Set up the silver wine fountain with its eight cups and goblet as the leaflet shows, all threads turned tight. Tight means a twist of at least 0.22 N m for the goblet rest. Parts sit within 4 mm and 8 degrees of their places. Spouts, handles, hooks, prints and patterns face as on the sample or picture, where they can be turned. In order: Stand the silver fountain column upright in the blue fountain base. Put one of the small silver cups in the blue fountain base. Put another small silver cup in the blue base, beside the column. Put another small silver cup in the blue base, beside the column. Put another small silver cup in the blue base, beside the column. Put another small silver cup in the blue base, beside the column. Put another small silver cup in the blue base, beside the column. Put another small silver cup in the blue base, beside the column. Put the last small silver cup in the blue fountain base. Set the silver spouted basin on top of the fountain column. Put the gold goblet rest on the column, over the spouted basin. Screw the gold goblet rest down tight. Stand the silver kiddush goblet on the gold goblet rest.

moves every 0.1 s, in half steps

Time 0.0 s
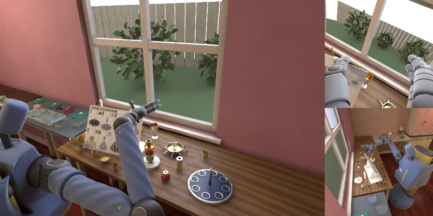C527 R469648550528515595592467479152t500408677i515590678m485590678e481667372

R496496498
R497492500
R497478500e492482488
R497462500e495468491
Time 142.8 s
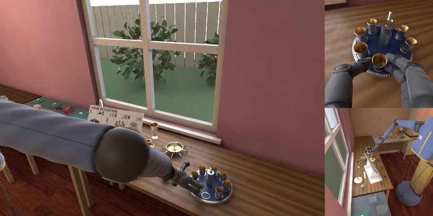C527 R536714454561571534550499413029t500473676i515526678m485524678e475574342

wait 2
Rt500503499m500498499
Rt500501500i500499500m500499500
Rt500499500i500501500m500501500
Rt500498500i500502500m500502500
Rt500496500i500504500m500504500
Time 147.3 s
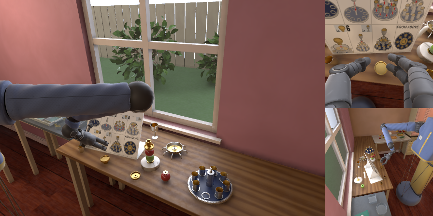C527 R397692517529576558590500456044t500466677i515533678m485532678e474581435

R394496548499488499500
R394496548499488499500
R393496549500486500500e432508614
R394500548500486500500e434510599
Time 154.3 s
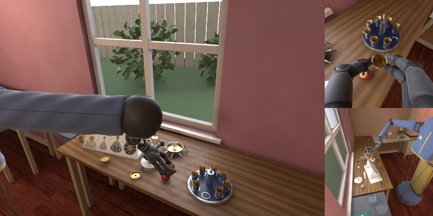C527 R508694461565576500500500400029t500473676i515525678m485524678e482569375

R599490456499528499500e498494474
R599492453500528497500e499500482
R597492452501526499500e498496483
R597502452501526499500
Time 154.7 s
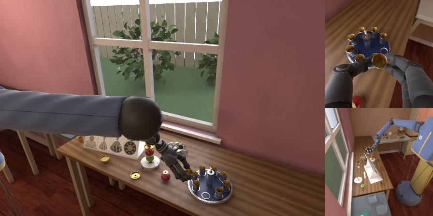C527 R529694451563576488481501402029t500473676i515525678m485524678e482568371

R595508454500524497500
R583530460499522499500
R564546469499518499500
R539552483
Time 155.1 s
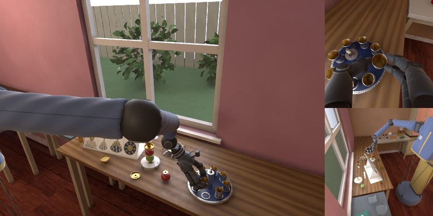C527 R546701443561576478466500406029t500473676i515525678m485524678e482571373

R513552490501504499500e501520527
R499538496e499516523
R494520500
R494508500
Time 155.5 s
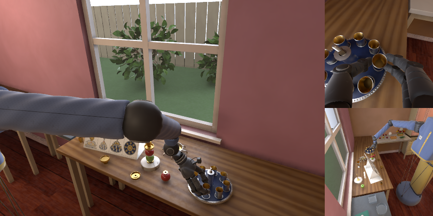C527 R547709442561576478465501406029t500473676i515525678m485524678e482574377

R497502500
hold
hold
hold
R499508499501500504500
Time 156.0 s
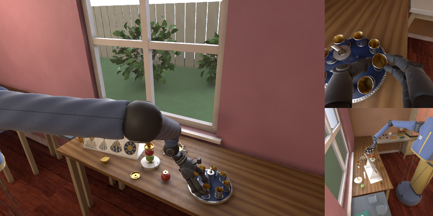C527 R547710443561576478465501406029t500473676i515525678m485524678e482574377

R499520499504500507500
R499522499
R496516498
R497508500
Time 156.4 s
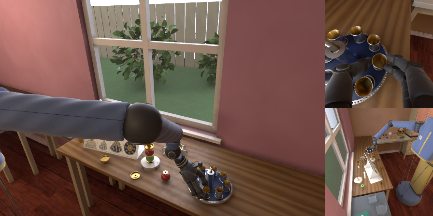C527 R547715442559578479465501406029t500473676i515525678m485524678e482576377

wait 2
Rm500499500
R497498500t500501500i500499500
Rt500499500i500501500m500501500
Rt500498500i500502500m500502500
Rt500496500i500504500m500504500
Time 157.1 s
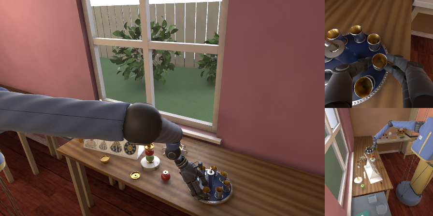C527 R547715443559578479465501406031t500473676i515526678m485525678e482576377

Rt500495500i500505500m500505500
Rt500495500i500505500m500506500
hold
Rt500498500
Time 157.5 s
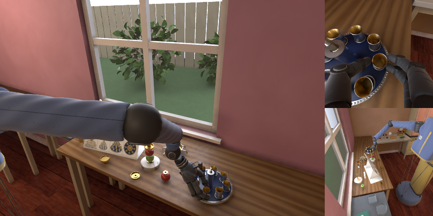C527 R547715443559578479465501406042t500467676i515531678m485531678e482576377

hold
hold
hold
R494480500
R490464501
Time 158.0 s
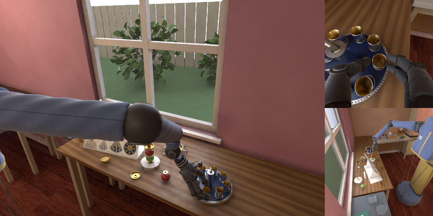C527 R547713443559578479465501406043t500466676i515532678m485532678e482576377

R487452504
R486448508500498500500
R480444525500492500500
R472440543499484501500
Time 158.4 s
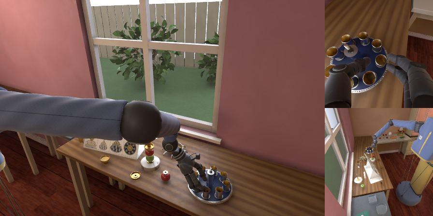C527 R544704445559578481468502405043t500466676i515532678m485532678e482572373

R464444567499476501500e503480506
R460452582499470501500e504482513
R458462592499464501500e502488514
R458468595500462503500e504486513
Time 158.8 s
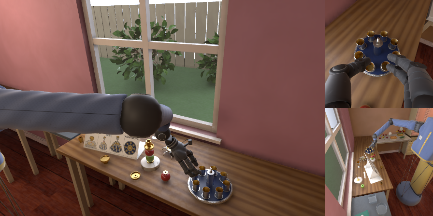C527 R536694464561579495492500400043t500466676i515532678m485532678e482568374

R456472596500462503500
R458472598501462501500
R456474596500462503500
R458474595500462503500
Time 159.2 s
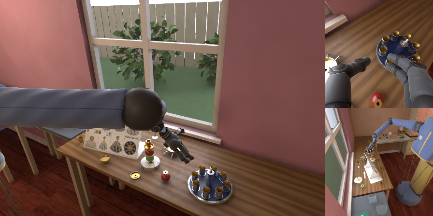C527 R528689485559580511519500402043t500466676i515532678m485532678e483566379

R458474598500462503500
R459476599501460501500e499492525
R459476599501460501500e501488530
R459478597500462503500
